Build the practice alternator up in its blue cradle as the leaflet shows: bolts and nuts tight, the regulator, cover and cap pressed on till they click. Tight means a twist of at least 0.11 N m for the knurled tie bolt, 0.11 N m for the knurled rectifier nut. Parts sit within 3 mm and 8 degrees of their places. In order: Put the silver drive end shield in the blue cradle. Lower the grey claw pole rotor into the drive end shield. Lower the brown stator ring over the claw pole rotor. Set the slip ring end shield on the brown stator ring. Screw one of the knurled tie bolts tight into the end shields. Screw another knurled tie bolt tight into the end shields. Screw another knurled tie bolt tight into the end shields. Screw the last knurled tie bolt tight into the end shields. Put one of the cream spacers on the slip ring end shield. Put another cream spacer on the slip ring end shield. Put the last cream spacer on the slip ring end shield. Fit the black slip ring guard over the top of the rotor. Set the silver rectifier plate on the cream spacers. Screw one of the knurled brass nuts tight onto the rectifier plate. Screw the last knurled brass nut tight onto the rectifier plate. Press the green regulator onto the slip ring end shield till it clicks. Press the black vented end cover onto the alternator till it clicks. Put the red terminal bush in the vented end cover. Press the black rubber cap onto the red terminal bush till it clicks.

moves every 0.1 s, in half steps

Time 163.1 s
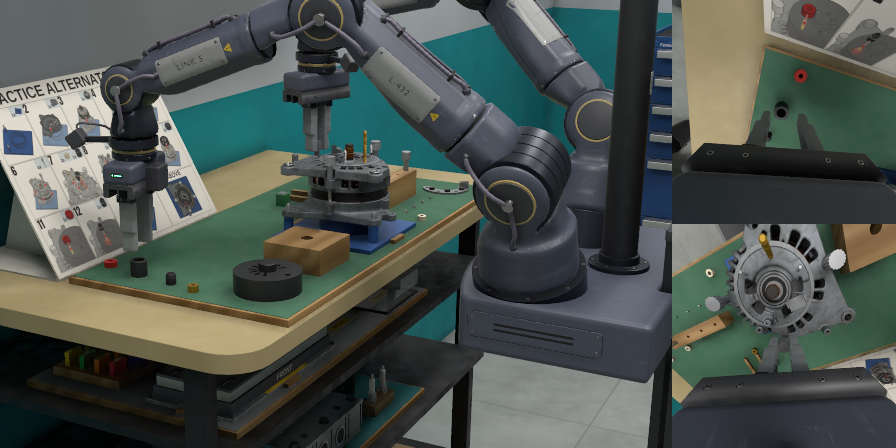C516 R494600708500600500422500438015e564531741 L430621640500600500527500596038e500534618

R502500498500610500500
R502500498500610500500
R502500498500610500500e502488482
R502500498500608500500
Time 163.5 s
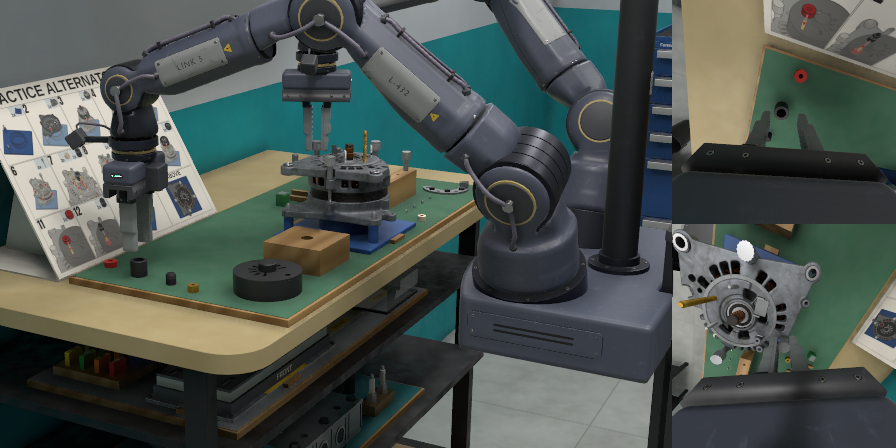C516 R494600708500600500401500514015e566527737 L430622640500600500527500596038e500534618

R502500498500612500500
R502500498500612500500
R502500498500610500500
R502500498500612500500
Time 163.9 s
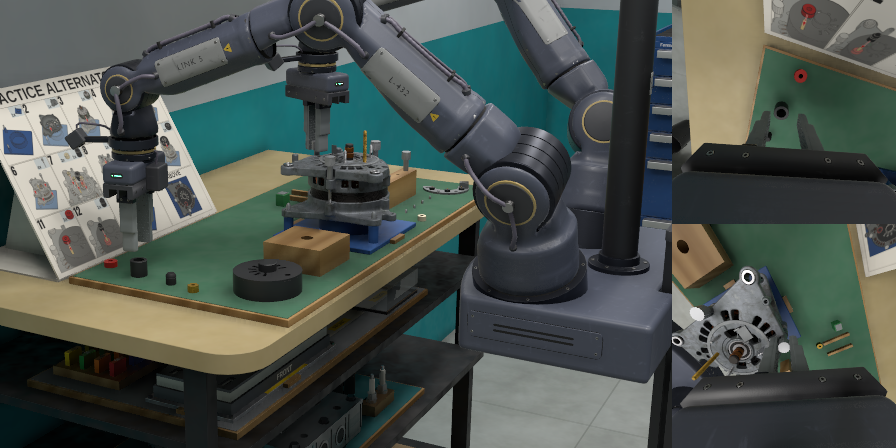C516 R494600708500600500443500582015e567523732 L430621640500600500527500596038e500534618

R502500498500612500500
R502500498500612500500
R502500498500610500500
R502500498500612500500e500494480
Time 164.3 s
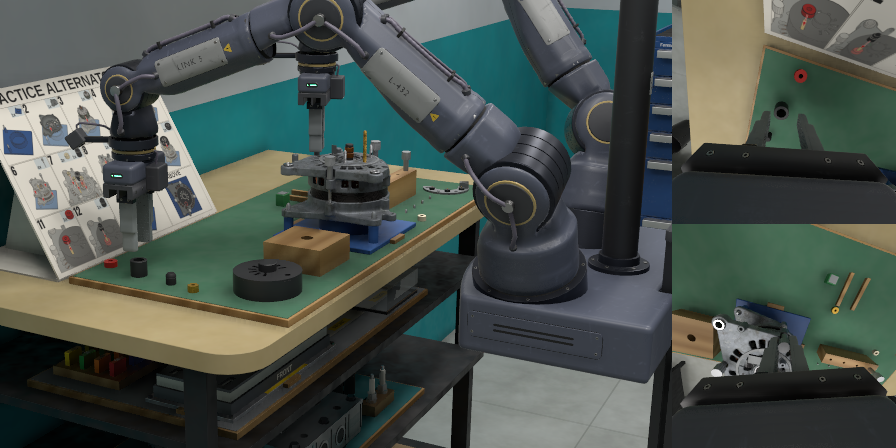C516 R494600708500600500523500597015e568520726 L430621640500600500527500596038e500534618

R502500498500612500500
R502500498500610500500
R502500498500610500500
R502500498500610500500
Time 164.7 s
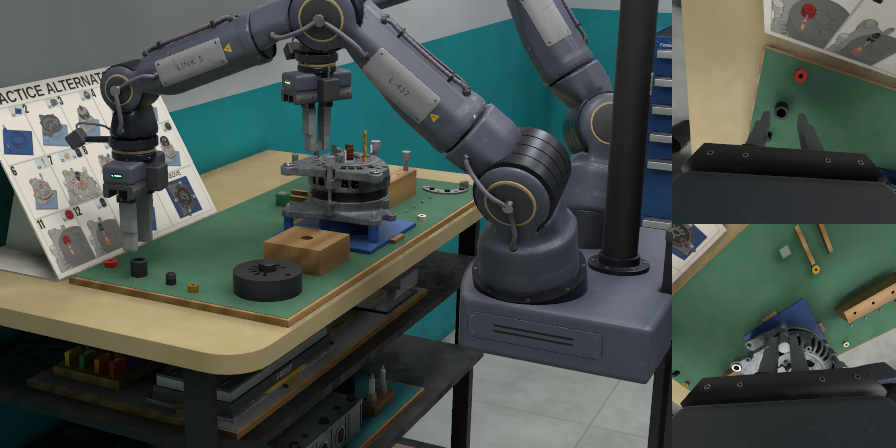C516 R494600708500600500587500549015e568519721 L430621640500600500527500596038e500534618

R502500498500608500500
R502500498500610500500
R502500498500610500500
R502500498500610500500
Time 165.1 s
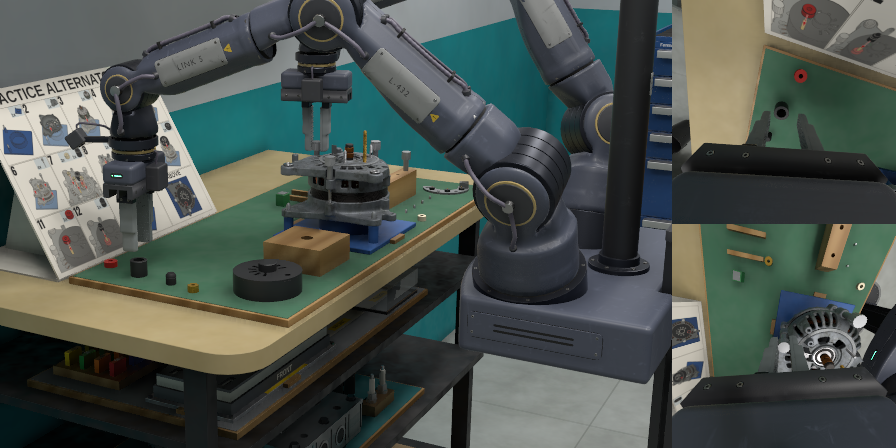C516 R494600708500600500595500469015e568517715 L430621640500600500527500596038e500534618

R502500498500612500500
R502500498500610500500
R502500498500604500514e495498476
R502500498500568500507
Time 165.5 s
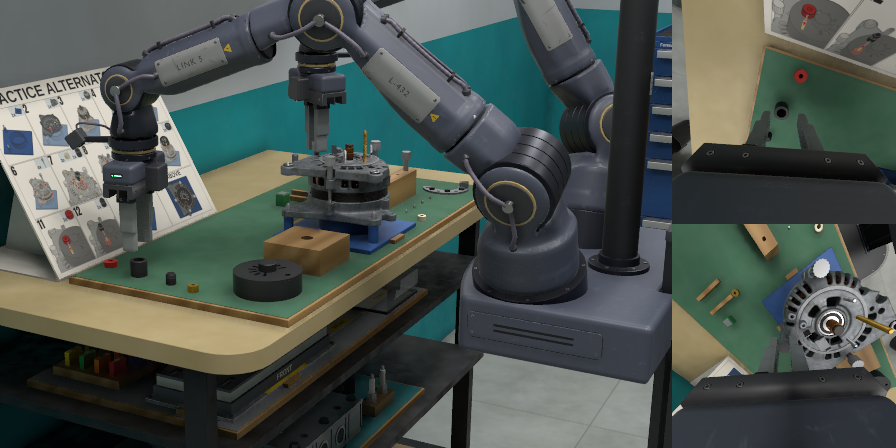C516 R494600708500600500547500412015e568516709 L430621640500600500527500596038e500534618

R502500498500522500500
R502498500500460500500
R502498502500414500500
R504498502500392500500
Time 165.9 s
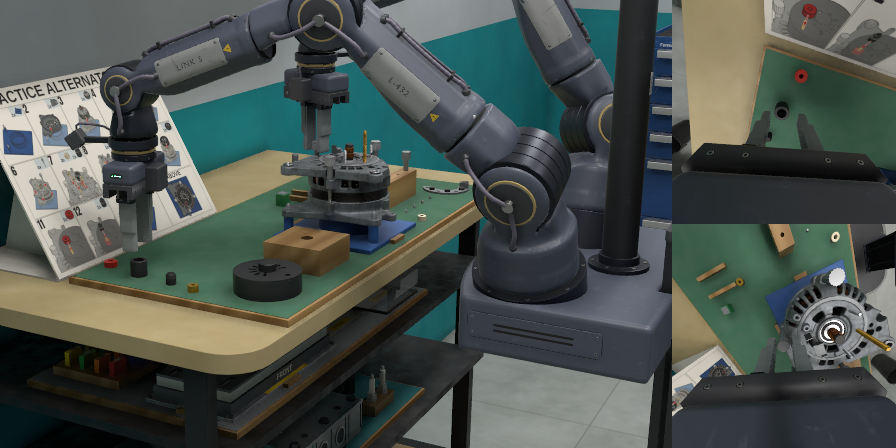C516 R494601708500600500576500435022e568516710 L430622640500600500527500596038e500534618

R504498500500390500500
R502498502500390500500
R502500502500390500500
R502500502500388500500
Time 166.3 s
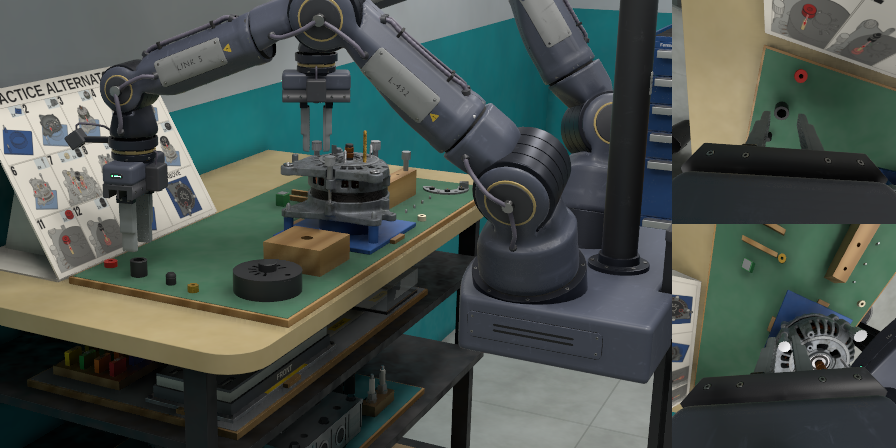C516 R494601708500600501599500512022e568517716 L430622640500600500527500596038e500534618

R504498500500386500500
R502498500500388500500
R502498500500388500500
R502500500500388500500e494514535
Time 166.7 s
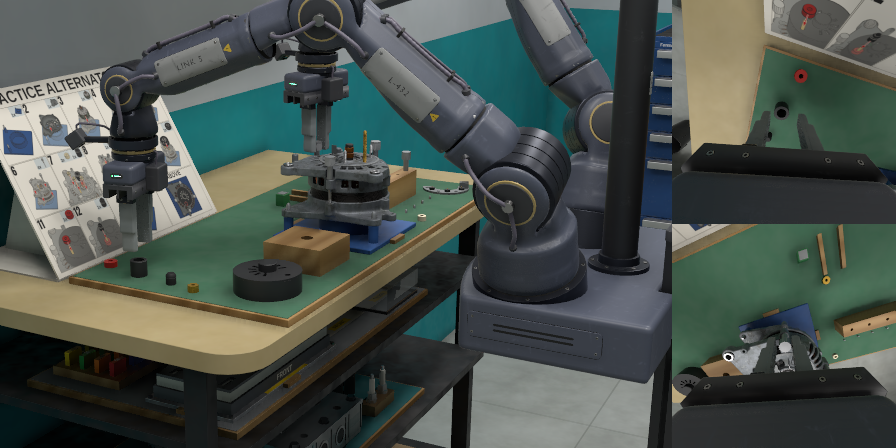C516 R494600708500600501557500582022e568519722 L430621640500600500527500596038e500534618

R504500500500388500500
R504500502500388500500
R502498500500390498500
R502498500500388498500
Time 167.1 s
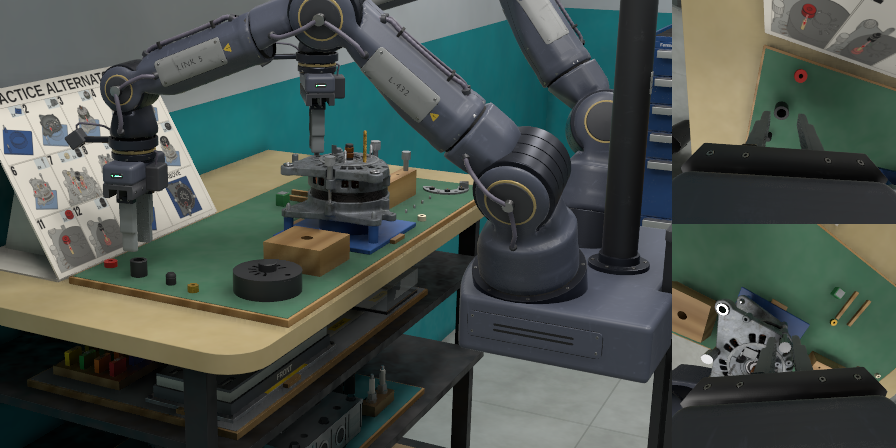C516 R494600708500600500478500598022e567522728 L430622640500600500527500596038e500534618

R502500500500388500500
R502500502500388500500
R502498500500388500500
R502498500498388500500
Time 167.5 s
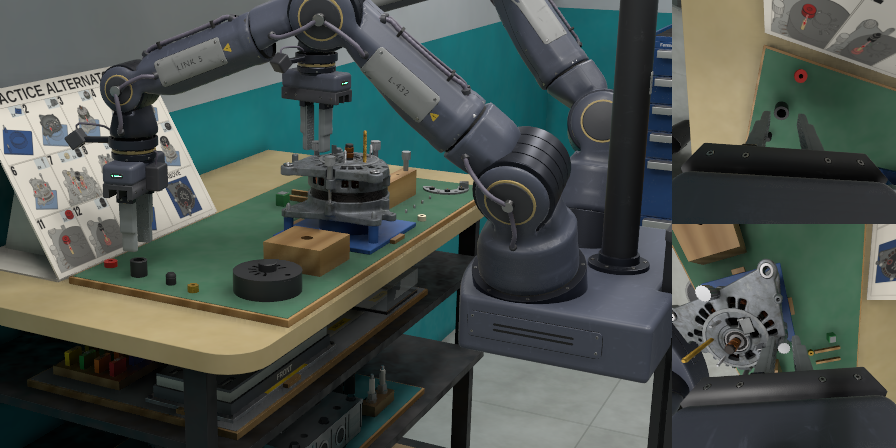C516 R494600708500600500413500549022e566525733 L430622640500600500527500596038e500534618

R504500500500390500500
R502500500500388500500
R502498500500388500500e491524525
R502498500500386500500
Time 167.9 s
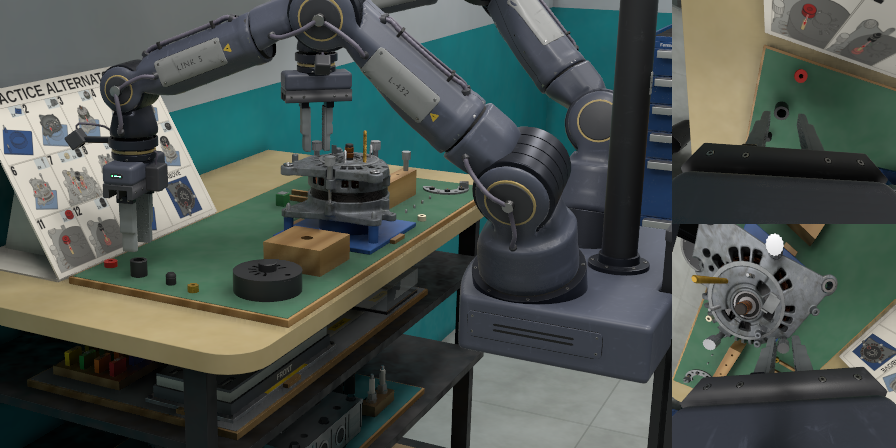C516 R494601708500600500405500467022e565528738 L430622640500600500527500596038e500534618

R504500502500390500500
R504498500498390500500
R502498500498398500478
R502500500500438502500
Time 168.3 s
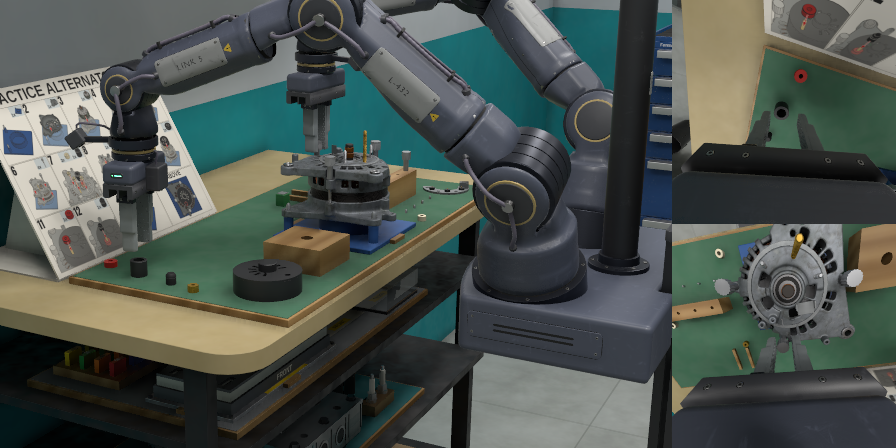C516 R494600708501600499454500411022e564533742 L430621640500600500527500596038e500534618

R502500500
R502498500500500500500
hold
hold
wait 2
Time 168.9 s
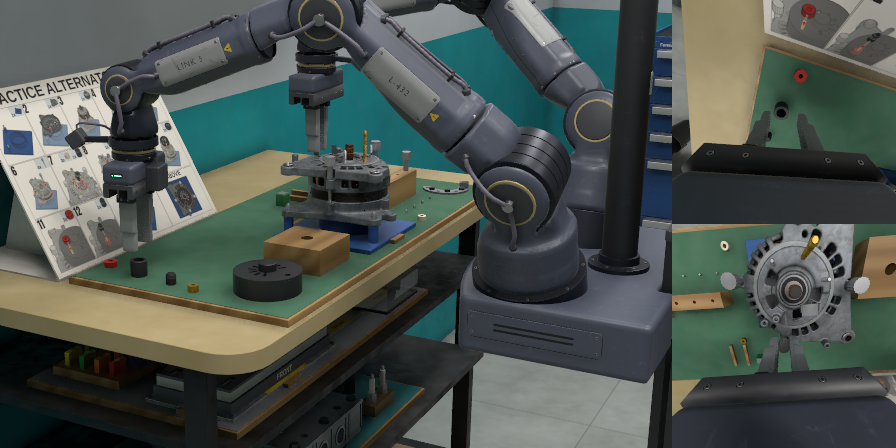C516 R494601708500600500456500410015e564533743 L430621640500600500527500596038e500534618

R502498498500546500500
R502498498500590500500
R502498498500608500500e504486483
R502498498500606500500
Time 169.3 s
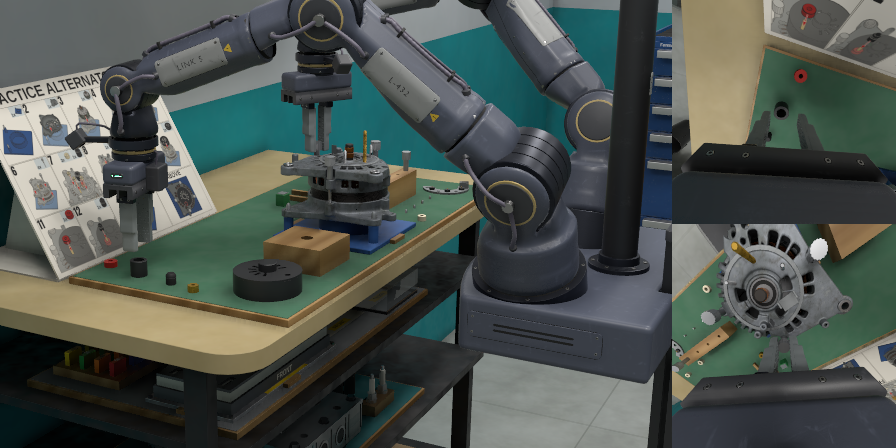C516 R494601708500600500412500453015e565530740 L430622640500600500527500596038e500534618

R502498498500608500500
R502498498500608500500
R502498498500608500500
R502498498500608500500
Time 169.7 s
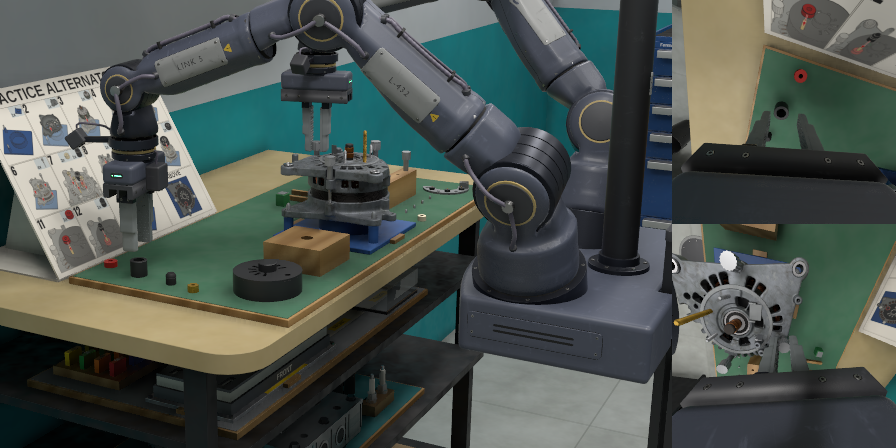C516 R494601708500600500405500531015e566526736 L430621640500600500527500596038e500534618

R502498498500608500500
R502498498500606500500
R502498498500606500500
R502498498500608500500e500490482
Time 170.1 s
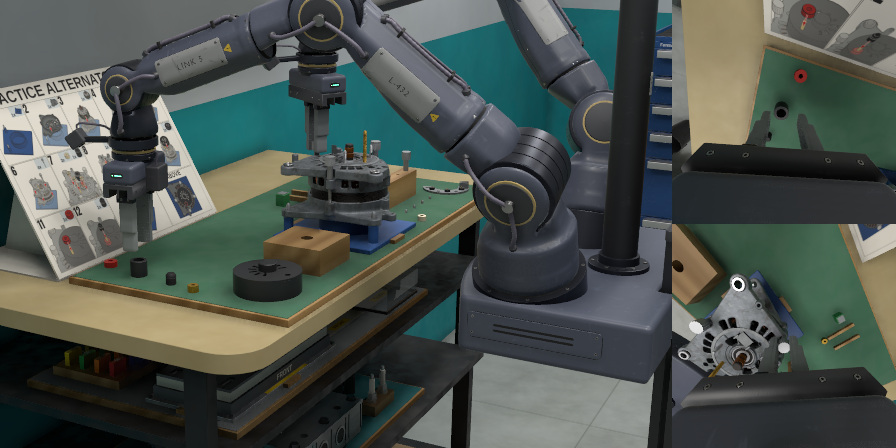C516 R494601708500600500456500590015e567523730 L430621640500600500527500596038e500534618

R502498498500606500500
R502498498500606500500
R502498498500610500500
R502498498500606500500
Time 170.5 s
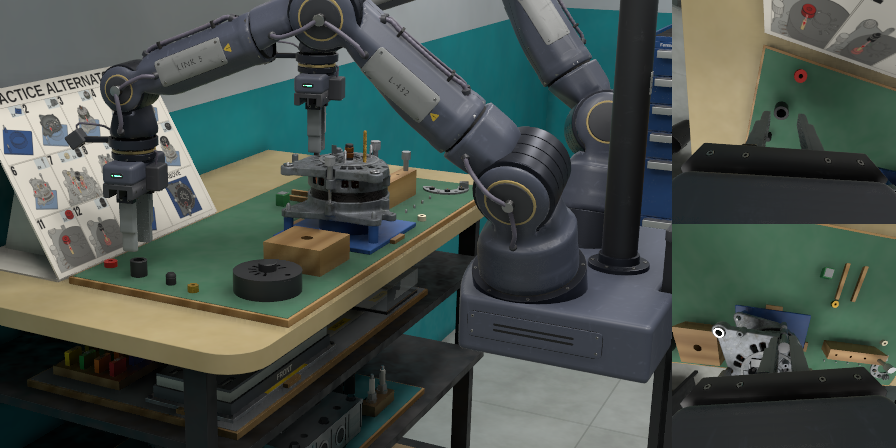C516 R494601708500600500534500594015e568520726 L430621640500600500527500596038e500534618

R502498498500606500500
R502498498500608500500
R502498498500606500500
R502498498500606500500
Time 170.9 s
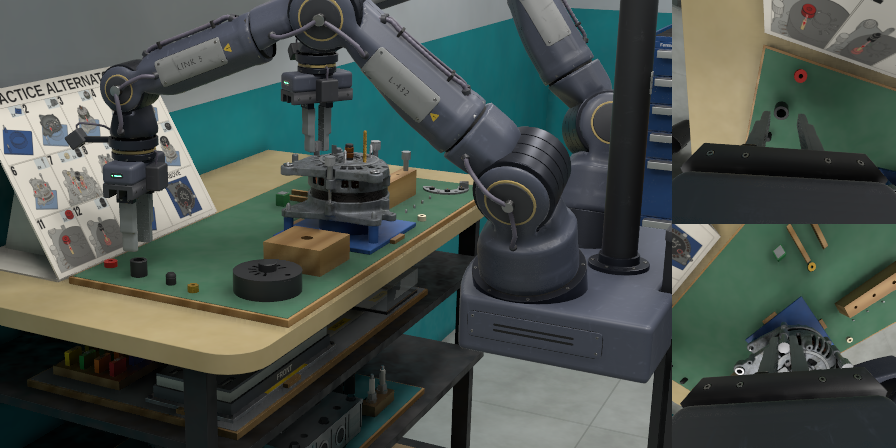C516 R494601708500600500591500542015e568518720 L430621640500600500527500596038e500534618

R502498498500608500500
R502498498500610500500
R502498498500606500500e497498478
R502498498500604500500
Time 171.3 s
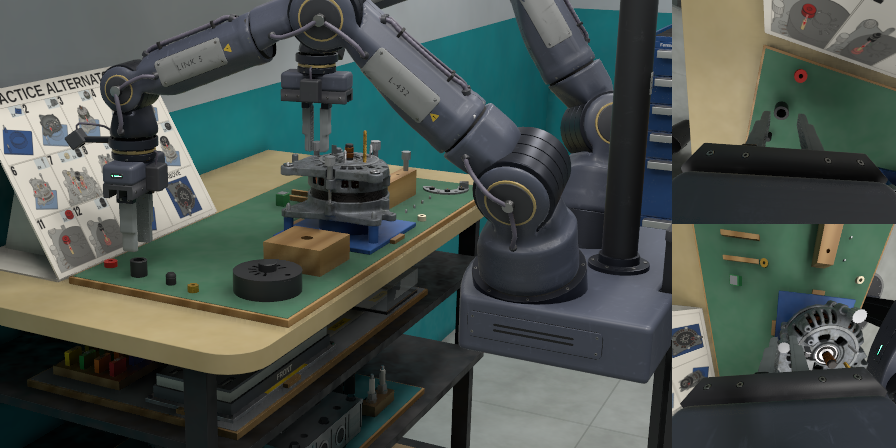C516 R494601708500600500593500464015e568517714 L430622640500600500527500596038e500534618

R502498498500578500500
R502498500500492500500
hold
hold
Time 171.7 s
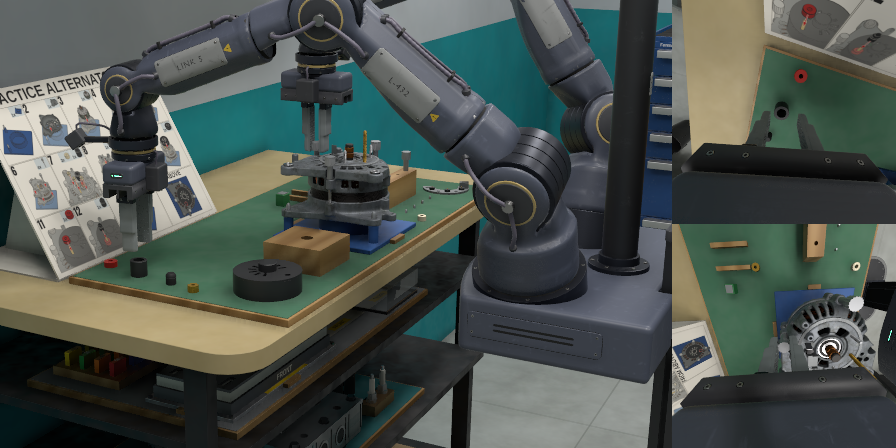C516 R494601708500600500591500458015e568517713 L430621640500600500527500596038e500534618

hold
hold
R502498500500544500500
R502498500498582502515
R502498500500566502507
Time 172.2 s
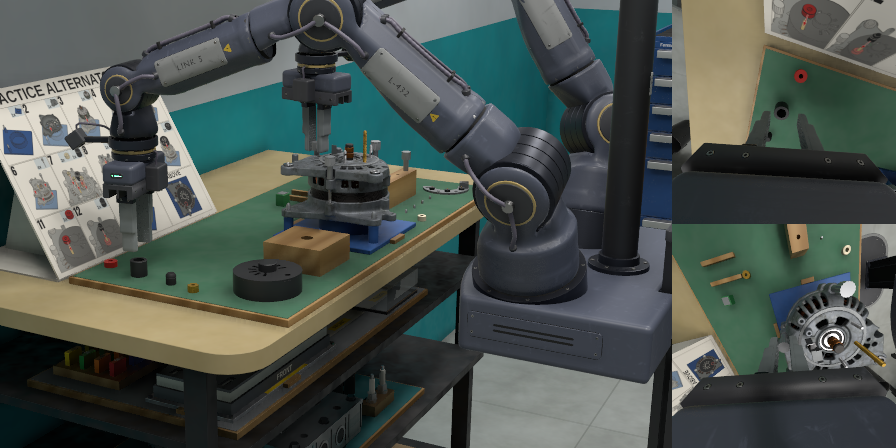C516 R494601708500600500575500434015e568516711 L430622640500600500527500596038e500534618

R502498502502532500500
hold
R504500500500502500500
hold
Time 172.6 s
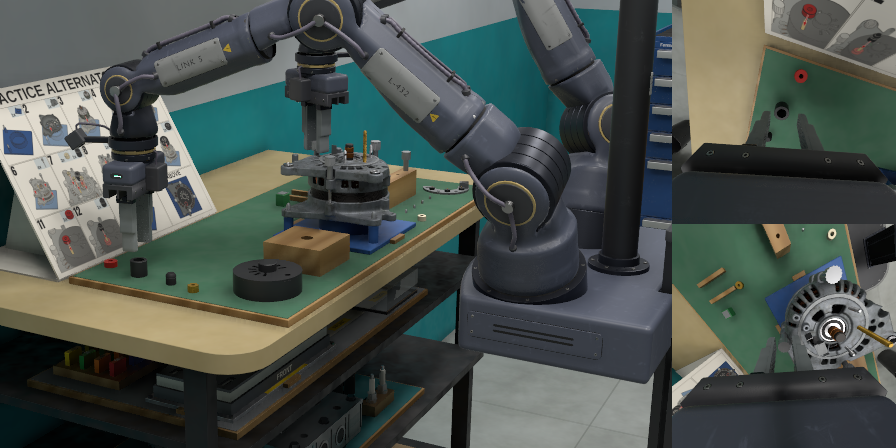C516 R494601708500600501565500424022e568516710 L430622640500600500527500596038e500534618

hold
R502498502
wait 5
R504498502
hold
hold
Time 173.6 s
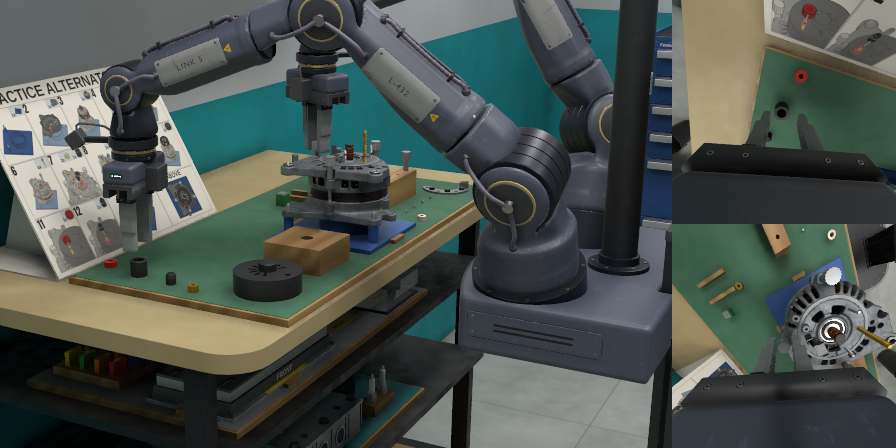C516 R494601708500600501565500424022e568516710 L430622640500600500527500596038e500534618

hold
R502478502
R507458505500494500508
R527460527500466500500
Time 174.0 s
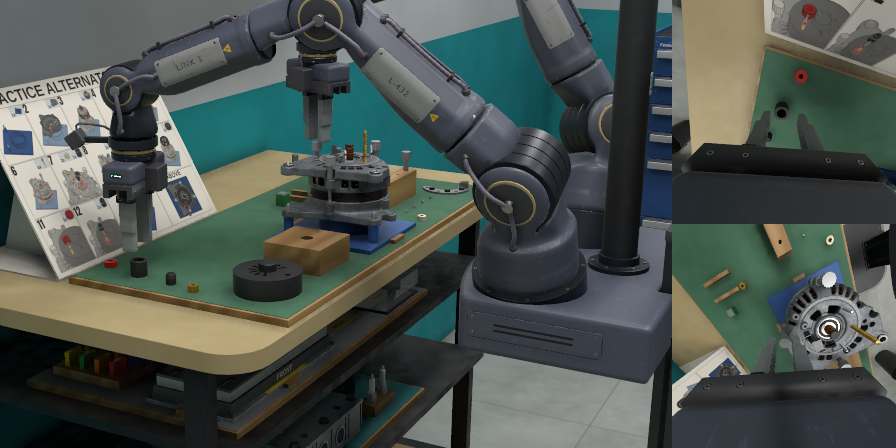C516 R495595709500600501569500427022e570515710 L430622640500600500527500596038e500534618

R549476553500436500500
R563496569498418500500
R567508575498410500500
R569514576500408500500
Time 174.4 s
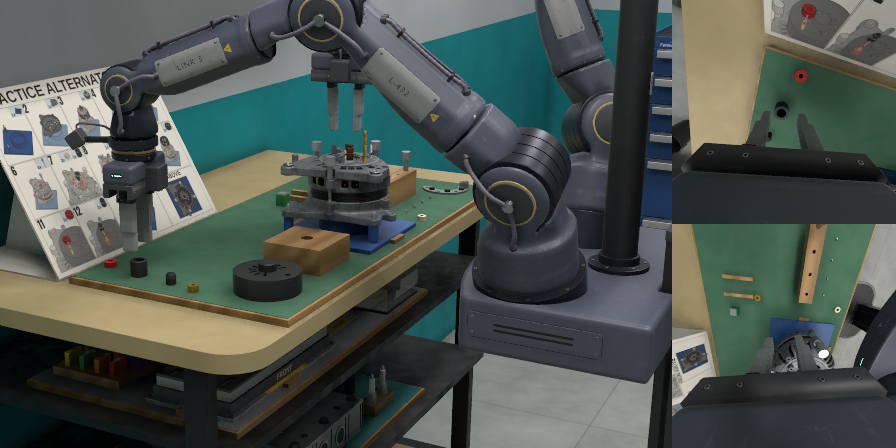C516 R508595724499600500598500480030e581512721 L430621640500600500527500596038e500534618

R567514575500408500500
R567516575500408498500
R567516575500408498500
R567514577500408500500
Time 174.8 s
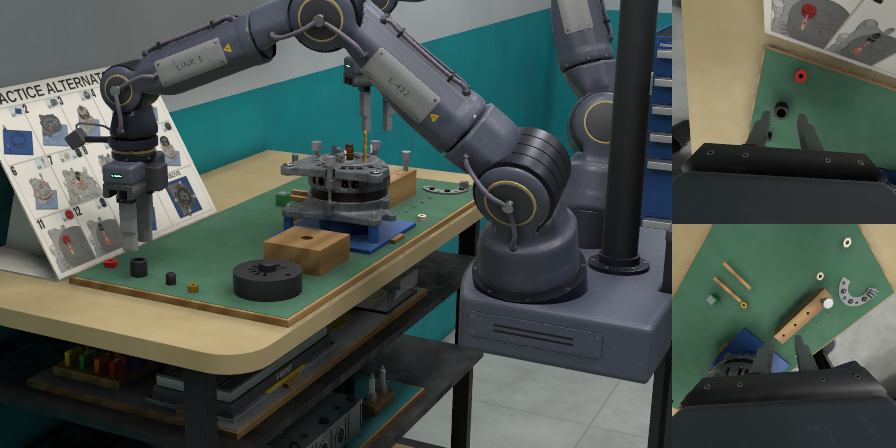C516 R522599741500600500588500547030e593511729 L430622640500600500527500596038e500534618

R567514575500408500500
R560518565500418500500
R551522556500428500500
R535526536502452500500
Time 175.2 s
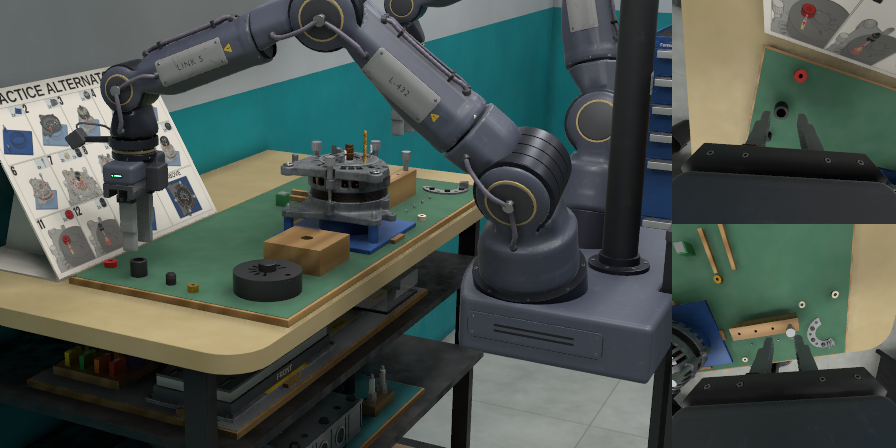C516 R533603754500600499549501587030e601511734 L430621640500600500527500596038e500534618

R518528518502476500500
R507518505
R502506502500498500500
hold
hold
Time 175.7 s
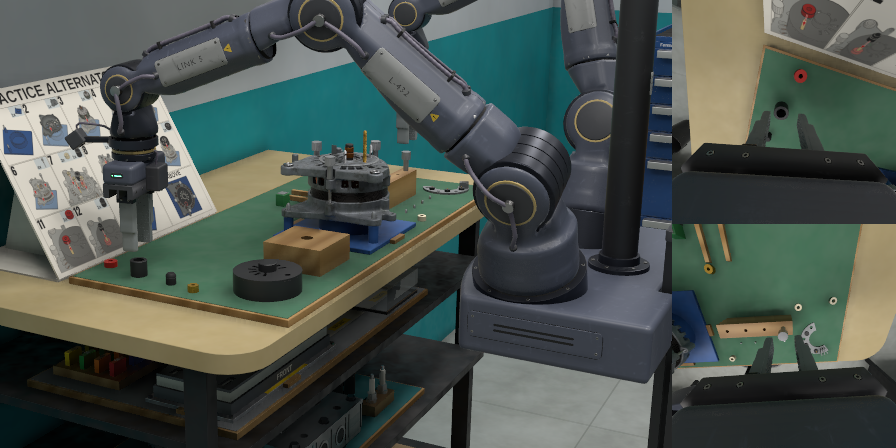C516 R535607756500600500543500590030e601512735 L430621640500600500527500596038e500534618

hold
hold
hold
R500498498
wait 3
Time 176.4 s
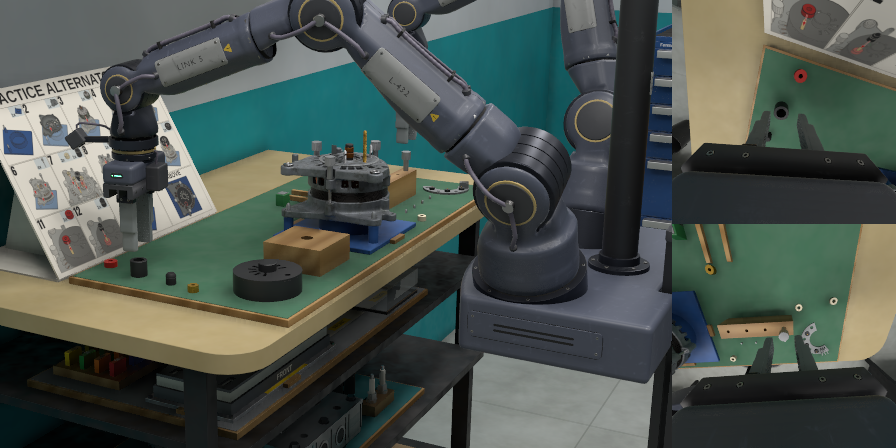C516 R534606755500600500543500590030e601512735 L430621640500600500527500596038e500534618

R504518500
R504536500
R502540500
R502534500
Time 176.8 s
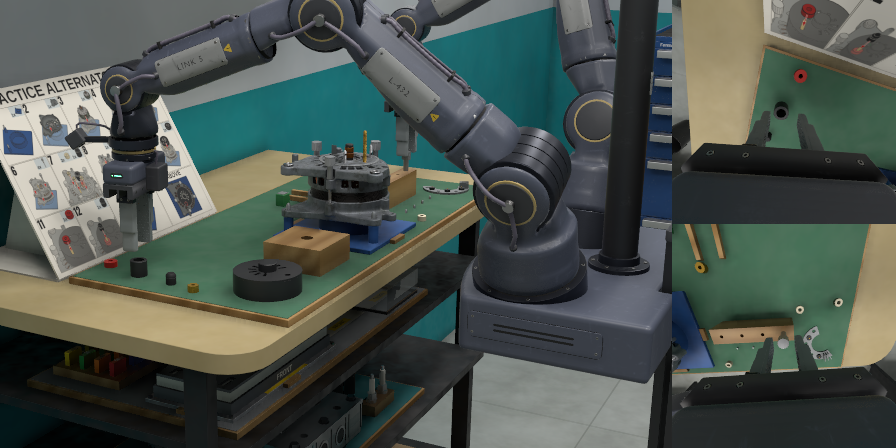C516 R534613755500600500543500590030e599513736 L430621640500600500527500596038e500534618

R502520500
hold
hold
R502498498500500500470
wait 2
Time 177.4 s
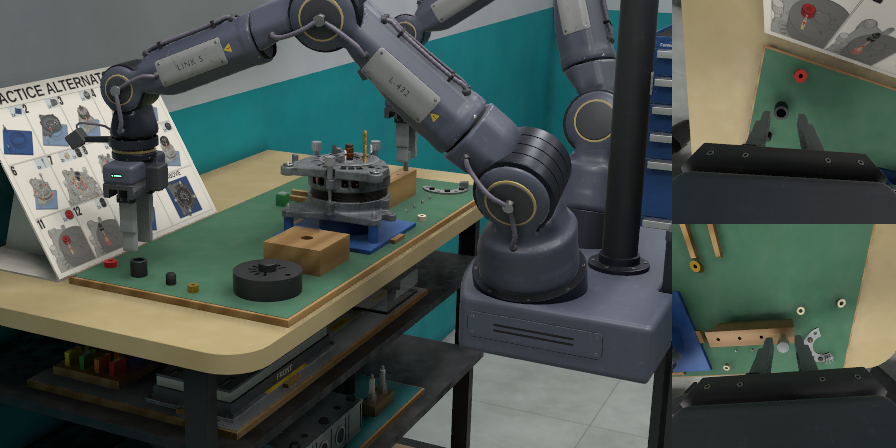C516 R534615755500600500543500590030e597513736 L430621640500600500527500596038e500534618

hold
hold
hold
hold
hold
